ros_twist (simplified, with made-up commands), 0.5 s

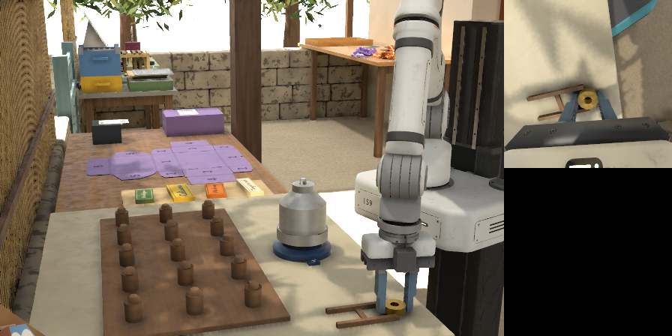R 419 293 6, 0 1 -100, -89 46 0, 36. Camera 1128 961 511, -52 -81 -27, -84 54 -1

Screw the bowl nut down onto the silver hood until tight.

twist: {linear: {x: -0.006, y: -0.063, z: 0.140}, angular: {x: 0.00, y: 0.00, z: 0.32}}
gripper: {position: 0.025}
